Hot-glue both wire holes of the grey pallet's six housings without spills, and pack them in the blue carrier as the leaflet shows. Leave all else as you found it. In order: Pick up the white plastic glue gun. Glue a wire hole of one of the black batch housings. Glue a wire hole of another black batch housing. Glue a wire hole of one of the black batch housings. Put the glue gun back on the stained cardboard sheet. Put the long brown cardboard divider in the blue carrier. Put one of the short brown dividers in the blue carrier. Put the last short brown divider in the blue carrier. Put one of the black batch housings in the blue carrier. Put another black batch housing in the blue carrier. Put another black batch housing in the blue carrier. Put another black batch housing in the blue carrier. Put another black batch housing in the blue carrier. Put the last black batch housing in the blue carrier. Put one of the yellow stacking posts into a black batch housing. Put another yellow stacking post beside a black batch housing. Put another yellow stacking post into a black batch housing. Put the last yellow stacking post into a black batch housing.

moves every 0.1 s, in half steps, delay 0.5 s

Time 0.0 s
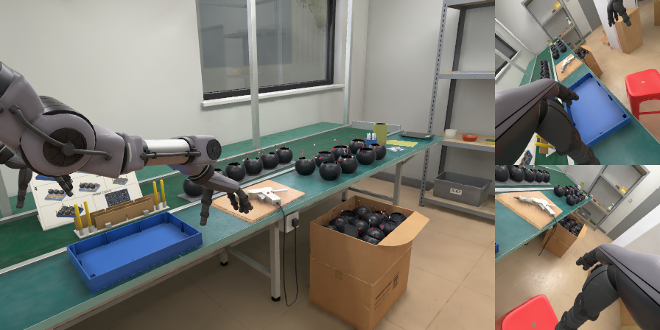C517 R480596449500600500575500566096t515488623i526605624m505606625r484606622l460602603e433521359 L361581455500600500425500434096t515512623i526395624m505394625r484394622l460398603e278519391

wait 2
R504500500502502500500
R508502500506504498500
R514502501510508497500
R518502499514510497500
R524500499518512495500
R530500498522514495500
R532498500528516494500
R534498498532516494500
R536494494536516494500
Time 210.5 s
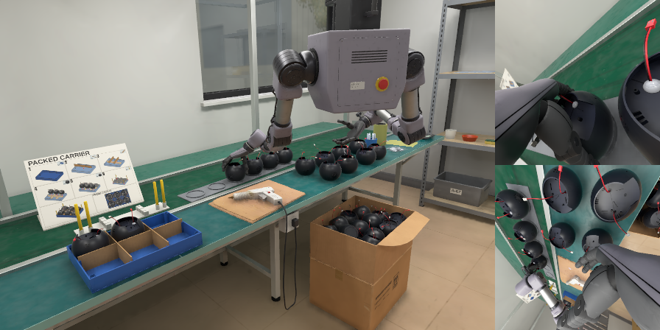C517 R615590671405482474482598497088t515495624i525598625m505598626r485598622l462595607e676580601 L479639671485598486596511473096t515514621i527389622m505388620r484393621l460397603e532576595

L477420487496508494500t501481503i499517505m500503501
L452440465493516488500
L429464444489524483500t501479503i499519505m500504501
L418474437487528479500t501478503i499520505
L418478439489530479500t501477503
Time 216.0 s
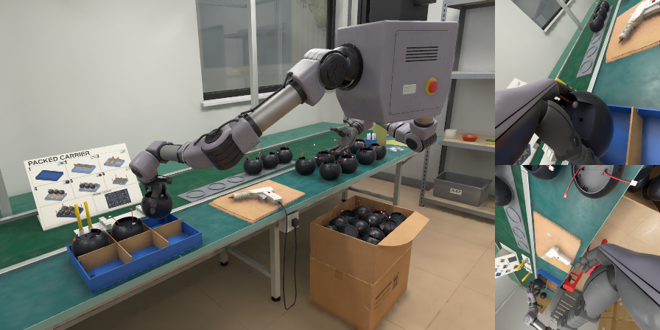C517 R594590624415482450484598492088t515495624i525598625m505598626r485598622l462595607e671580572 L412620530484598511497510401096t516512623i526390622m505390622r484394621l460397603e483553460

L500514500
hold
hold
Lt500477503i498525506m499508502
Lt500492502i500508503m500503501
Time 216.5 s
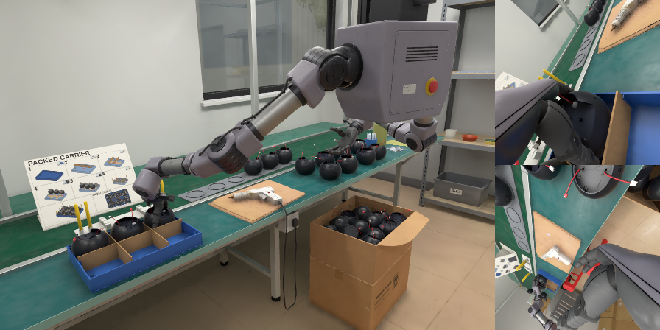C517 R594590624415482450484598492088t515495624i525598625m505598626r485598622l462595607e671580572 L412637530483598511497511401096t516512623i526390622m505389622r484394621l460397603e485560471

Lt500501500i500500501m500500499
Li500500499m500499499r500499500l500499499
Li500501500r500498499l500498499
Lt500498501i500500499m500498499r500498499
Lt500499501i500500499m500496498r500496498l499497498
Li500497497
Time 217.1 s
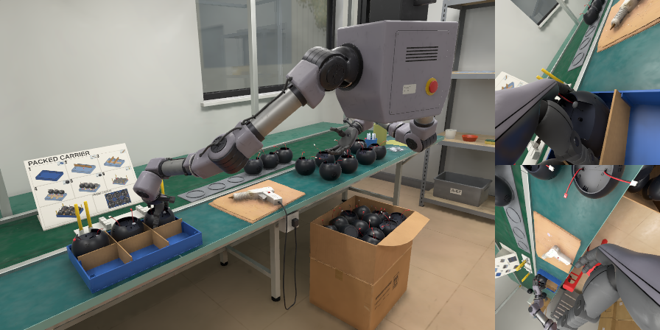C517 R594590624415482450484598492088t515495624i525598625m505598626r485598622l462595607e671580572 L412637530483598511497510401096t515513622i527389622m505389622r484394621l460397603e486560472

Li500497496m500499499l500499499
Li500497496m500501501r500499499l500501500
Li500497495m500502501l500502501
Li500502501l500501501
L500492500t500503499i500501501m500496498r500496498l499496498
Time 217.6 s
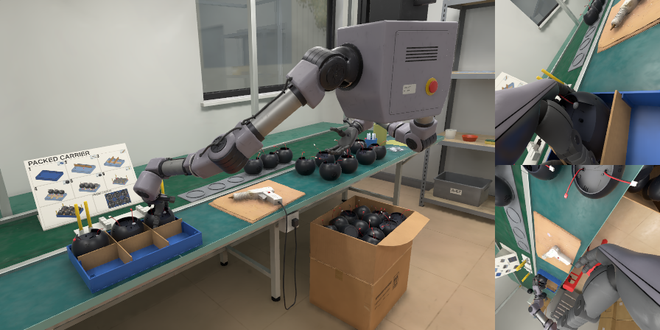C517 R594590624415482450484598492088t515495624i525598625m505598626r485598622l462595607e671580572 L412637530483598511497511401096t516518621i527384620m505387620r484391620l460395601e486560472

L500458500t500510495i500498499m500492495r499493496l498492495
L500424500498498500500m500492495r499493496l498493495
L511426509492490494500t500506496i500498499
L525444524487478487500i500501501m500499500r500499499
L538468540479464483500i500502502m500501502l500499499
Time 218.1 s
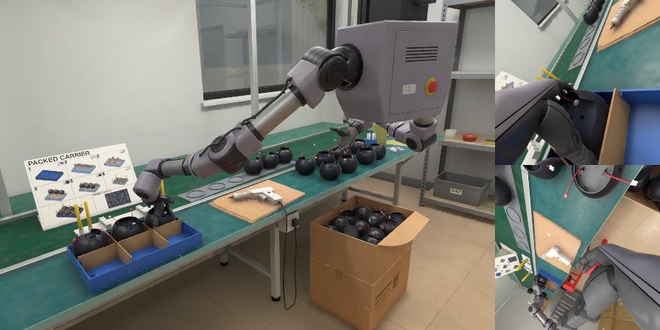C517 R594590624415482450484598492088t515495624i525598625m505598626r485598622l462595607e671580572 L412638530483598511497510401096t516516621i527381616m505386620r483388619l460395601e486560473

L543484551475456482500i500502501m500502502
L544490563477448489500t499502499m500503502
L542490569478446495500
L541490579482444499500
L539492583488444505500
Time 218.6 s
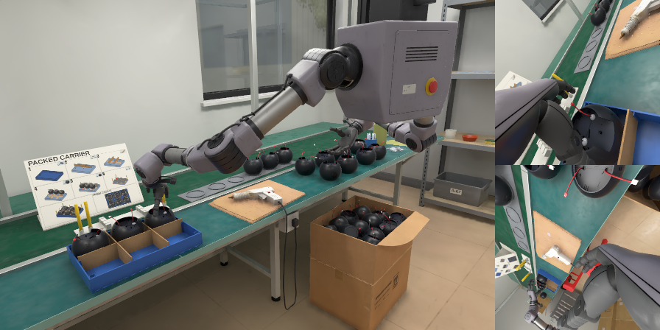C517 R594590624415482450484598492088t515495624i525598625m505598626r485598622l462595607e671580572 L415622532487599503506504400096t516524617i528380615m505378615r483381614l458387595e485557461

L543492589493442512500
L542492593499442518500
L542492595505444522500
L544494593508448525500
L542494591510452527500
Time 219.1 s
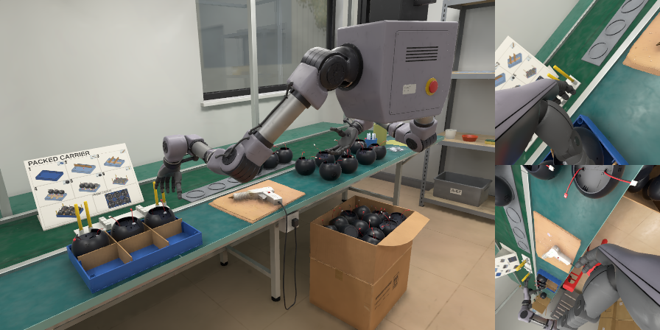C517 R594590624415482450484598492088t515495624i525598625m505598626r485598622l462595607e671580572 L426619547501598481551483415096t515524617i527382616m505381617r483381614l458386595e495570478

L541494587512454527500
L527498554507474518500
L511502521502492508500
L500502500
hold
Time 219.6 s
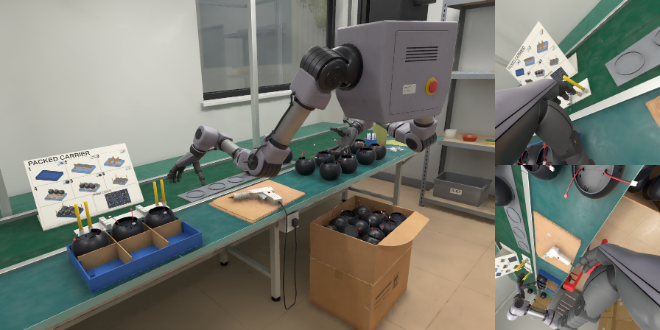C517 R594590624415482450484598492088t515495624i525598625m505598626r485598622l462595607e671580572 L437616571495598482589496454096t515524617i527382616m505381618r483381614l458386595e514579507

hold
hold
hold
L500502500
hold
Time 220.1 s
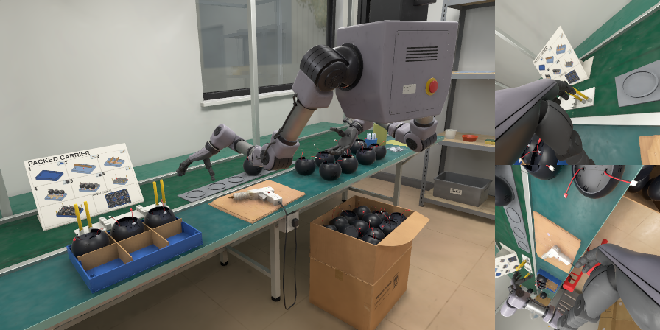C517 R594590624415482450484598492088t515495624i525598625m505598626r485598622l462595607e671580572 L442615583485598486596511474096t515524617i527382616m505381618r483381614l458386595e523577520

hold
hold
B502500497
B508499487
B515499472
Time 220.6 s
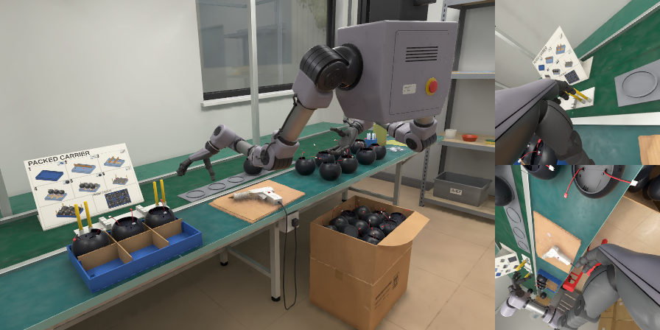C517 R594590624415482450484598492088t515495624i525598625m505598626r485598622l462595607e671580572 L442615584485598486596511474096t515524617i527382616m505381618r483381614l458386595e523577520

B522498458
B529497446
B534496439
B536495433
B538495429
B538495428
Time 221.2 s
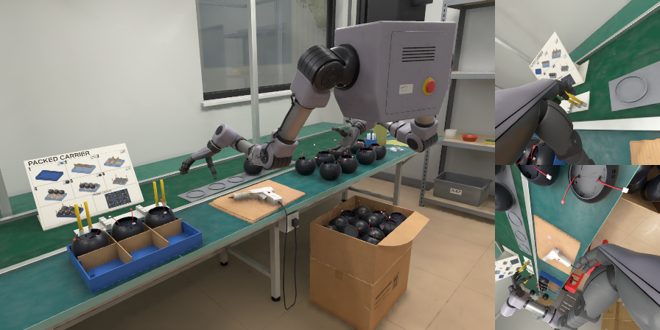C517 R596590626414482453484598492088t515495624i525598625m505598626r485598622l462595607e673580573 L444615589485598486595511471096t515524617i527382616m505381618r483381614l458386595e522577526

B536495432
B533495438
B528496447
B522498458
B515499471
